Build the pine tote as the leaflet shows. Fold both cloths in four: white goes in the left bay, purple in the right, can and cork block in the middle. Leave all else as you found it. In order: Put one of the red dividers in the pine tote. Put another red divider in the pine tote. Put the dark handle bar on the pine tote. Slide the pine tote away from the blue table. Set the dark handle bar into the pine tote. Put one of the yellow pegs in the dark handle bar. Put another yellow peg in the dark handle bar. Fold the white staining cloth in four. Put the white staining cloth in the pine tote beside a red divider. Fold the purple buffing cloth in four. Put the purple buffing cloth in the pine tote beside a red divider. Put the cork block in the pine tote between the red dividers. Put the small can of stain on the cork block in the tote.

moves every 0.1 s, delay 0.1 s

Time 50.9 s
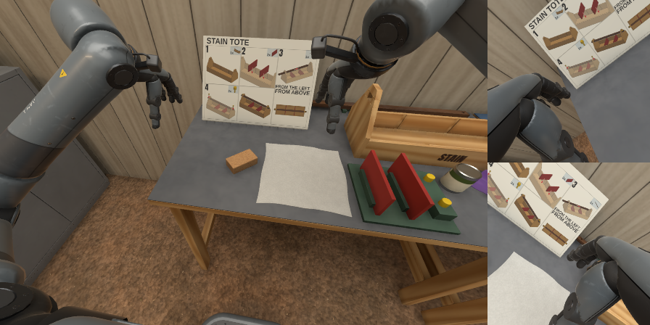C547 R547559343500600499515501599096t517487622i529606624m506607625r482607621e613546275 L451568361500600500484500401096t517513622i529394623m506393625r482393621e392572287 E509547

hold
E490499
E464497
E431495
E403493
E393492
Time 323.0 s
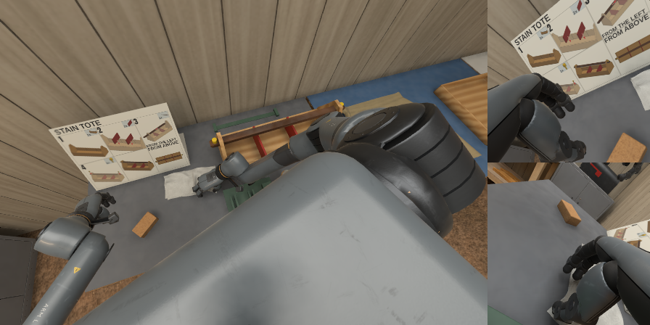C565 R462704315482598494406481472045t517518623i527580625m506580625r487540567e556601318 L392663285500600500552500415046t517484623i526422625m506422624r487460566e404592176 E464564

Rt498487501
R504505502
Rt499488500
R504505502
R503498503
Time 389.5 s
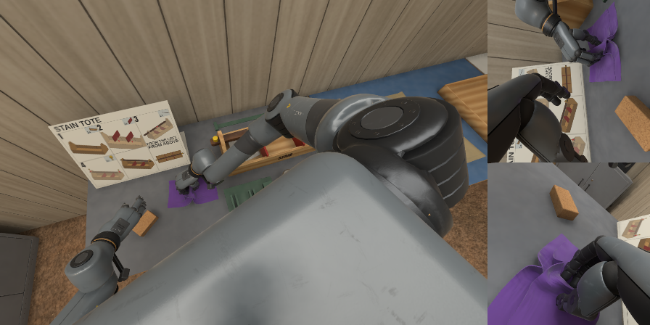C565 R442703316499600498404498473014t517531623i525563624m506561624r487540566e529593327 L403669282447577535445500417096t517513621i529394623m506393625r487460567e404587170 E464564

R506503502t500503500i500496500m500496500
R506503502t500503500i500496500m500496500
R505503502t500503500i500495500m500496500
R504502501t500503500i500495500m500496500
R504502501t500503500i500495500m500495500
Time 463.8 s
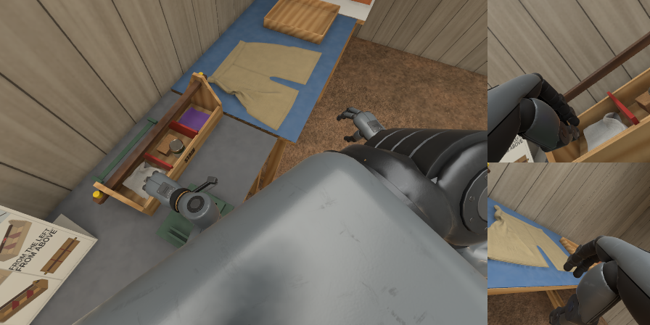C565 R592646356485587548475450583059t516509624i527584625m506585625r487540566e595587233 L434650304451583527573556461000t517462623i524448625m506449624r487460567e451619194 E464564

L494506503500500501500t500498499i500502499m500501499
L483517507501500503500t501494498i500504499m500503499r500500498
L475525511502500504500t501497498i500503499m500502499r500500497
L472527512503500505500t501497499m500501500r500500497
L472525513503500504500r500500497
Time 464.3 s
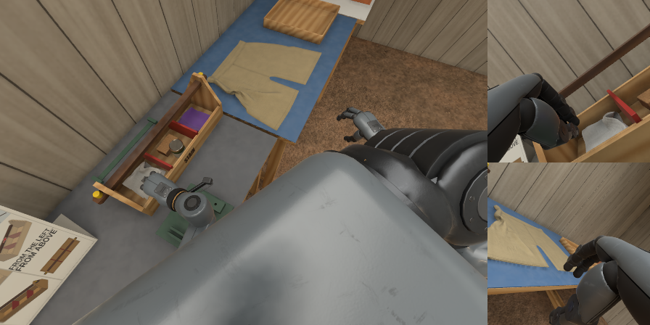C565 R592646356485587548475450583059t516509624i527584625m506585625r487540566e595587233 L426657307447580528571560462000t517460623i524449625m506450624r487460564e446619199 E464564

L474522513502500503500
L475520513r500499498
L475518513500500501500
L476516513
L477515512
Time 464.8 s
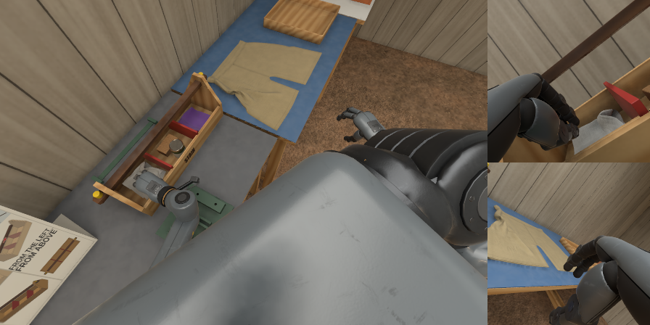C565 R592646356485587548475450583059t516509624i527584625m506585625r487540566e595587233 L411669314443577530568564464000t517460623i524449624m506450624r487459561e440619208 E464564

L479513511
L482511511
L487509511
L491508512
L496507513
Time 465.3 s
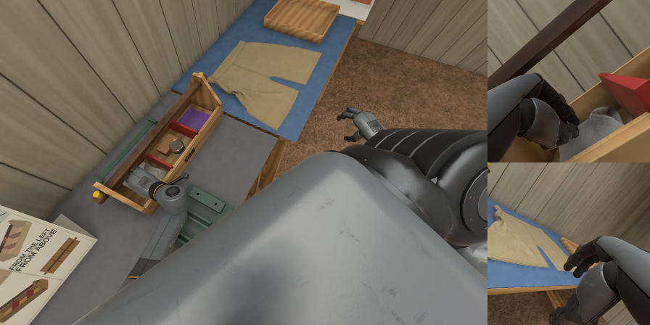C565 R592646356485587548475450583059t516509624i527584625m506585625r487540566e595587233 L402675321443577530568564464000t517460623i524449624m506450624r487459561e437617217 E464564

L501505514
L504504514
L505503513i500503499m500502499
L506503512t501492498i500505499m500504499
L505502512t501487496i499507498m500506498r500500498
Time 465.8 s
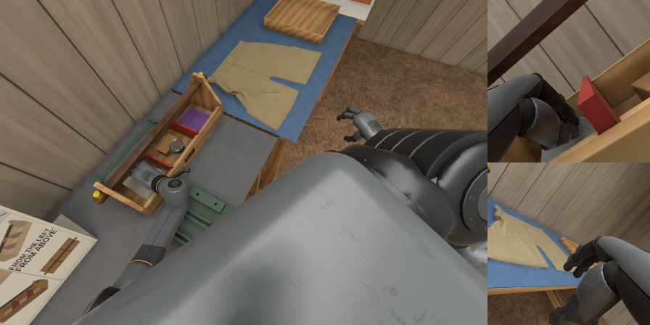C565 R592646356485587548475450583059t516509624i527584625m506585625r487540566e595587233 L403678328443577530568564464000t517460623i524449625m506451624r487459561e439616226 E464564

L506500507i499508497m500505497r500500497
L508494501m500505497
L509490495r500499498
L509489493r500499498
L507492495
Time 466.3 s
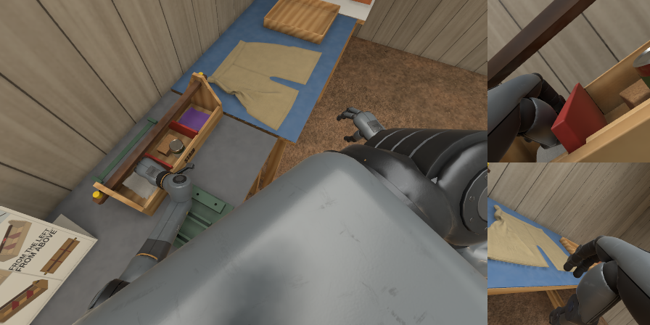C565 R592646356485587548475450583059t516509624i527584625m506585625r487540566e595587233 L407675329443577530568564464000t516459623i524450625m506452624r487458558e441617224 E464564

L504496498
hold
Lt501496499i500502499m500499500r500499498
Lt501498499i500500499m500498500r500500501
Lr500501503
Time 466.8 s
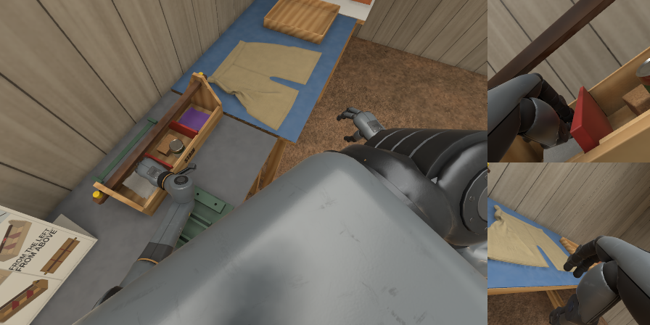C565 R592646356485587548475450583059t516509624i527584625m506585625r487540566e595587233 L409674328443577530568564464000t516459623i524449625m506451624r486457556e441617223 E464564

L501499499r500501504
L507495494t500503500i500496501m500495501r500501504
L515490488t500515501i501484501m500485501r500501505
L520486484t500523501i502477500m500475501r500501506
L521485482t500520500m500479500r500501505
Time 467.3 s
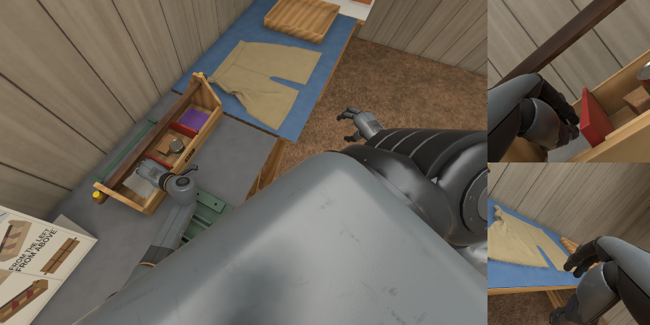C565 R592646356485587548475450583059t516509624i527584625m506585625r487540566e595587233 L413671325444577530568564464012t517468624i525438625m506440625r487459563e443618217 E464564

L522483481i501489500
L522481480i500496500
L523480478499500499500t500505500i500498500
L524478478499500497500t500504500e507501476
L525476479498500495500t500502500
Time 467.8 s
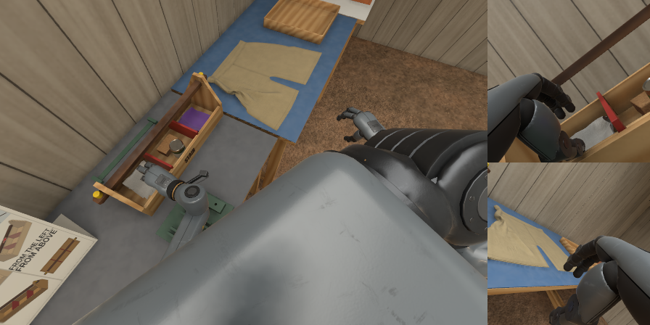C565 R592646356485587548475450583059t516509624i527584625m506585625r487540566e595587233 L425661314445578529569563463044t517483623i526423625m506423625r487460567e448620204 E464564

L524475479497500494500
L524475478496500494500
L524477476496499494500
L524480472497499494500
L524482468497500494500
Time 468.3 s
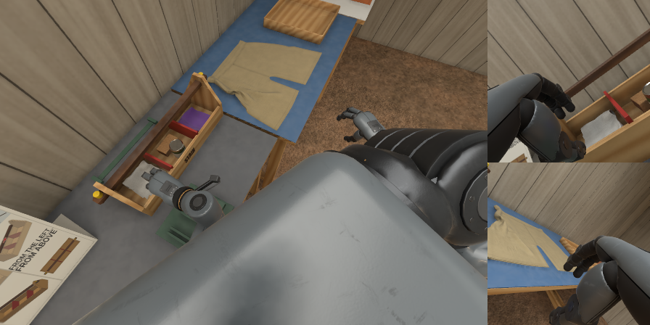C565 R592646356485587548475450583059t516509624i527584625m506585625r487540566e595587233 L439648302454585525575552460045t517484623i526423625m506423625r487460567e456618191 E464564

L523485465497500494500
L521487466497500495500
L513491478498500497500
hold
hold
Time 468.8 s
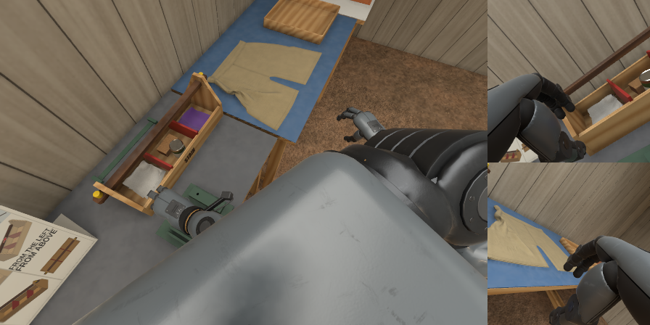C565 R592646356485587548475450583059t516509624i527584625m506585625r487540566e595587233 L449641287462590521579544457045t517484623i526423625m506423625r487460567e460615180 E464564

hold
L500500500
hold
hold
hold
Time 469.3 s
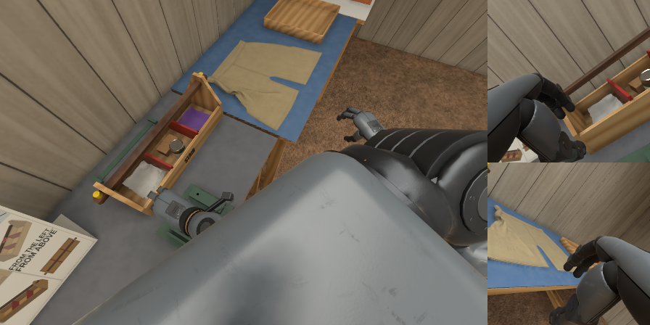C565 R592646356485587548475450583059t516509624i527584625m506585625r487540566e595587233 L449641286461590521579544458045t517484623i526423625m506423625r487460567e460615180 E464564

L500500500
hold
hold
hold
hold
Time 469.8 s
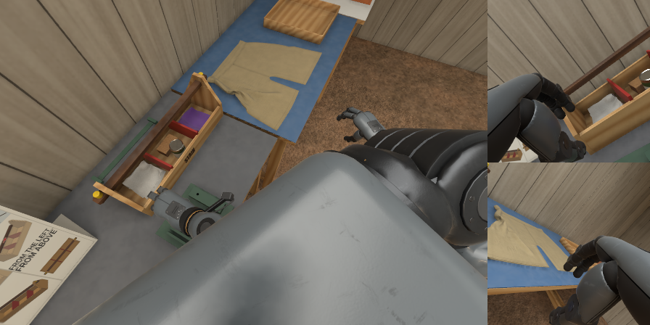C565 R592646356485587548475450583059t516509624i527584625m506585625r487540566e595587233 L449641286461590521579544458045t517484623i526423625m506423625r487460567e460615180 E464564

hold
hold
hold
hold
hold
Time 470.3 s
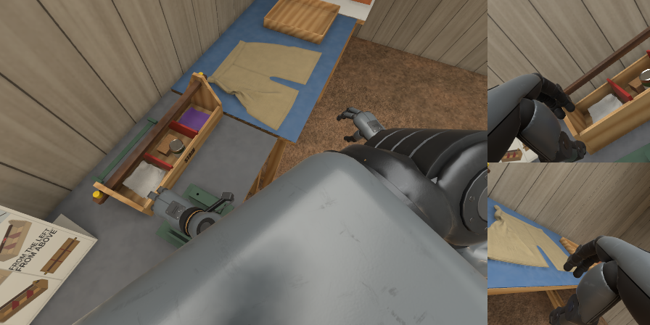C565 R592646356485587548475450583059t516509624i527584625m506585625r487540566e595587233 L449641286461590521579544458045t517484623i526423625m506423625r487460567e460615180 E464564

done
